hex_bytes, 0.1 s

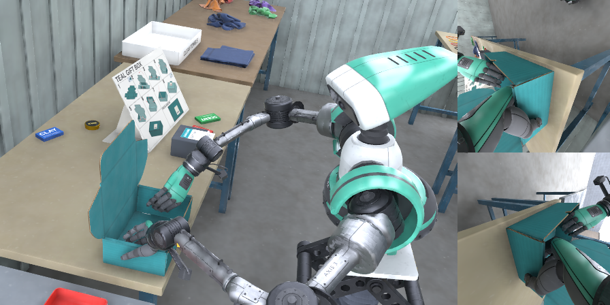R -107 837 1120, -71 65 26, -5 32 -95, 23, tips 16 27 123, 21 67 125, 4 64 124, -12 63 121, -28 90 109. L -155 842 887, -78 62 4, -32 -35 -88, 4, tips 16 -35 124, 22 -56 125, 4 -51 121, -12 -53 122, -28 -54 110. Base. Camera 1683, 6 50 86, 99 -12 0

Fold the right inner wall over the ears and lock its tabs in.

8008008008067EE812ED68028147FE800800800800800800800800800800800800800800800800800800FF9800800800800800800800800800800800800800800800800800800
